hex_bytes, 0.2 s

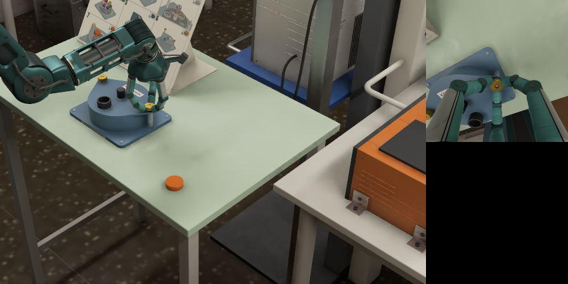R -148 1025 1475, 0 100 -1, -19 -1 -98, 18, tips 0 -17 151, 15 8 151, -15 9 151. Base. Camera 1979, 1 61 79, 100 -1 0

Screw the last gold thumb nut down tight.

7FB8077FE8087F0C9DFAA8007D181D8428238377BE823837800800800
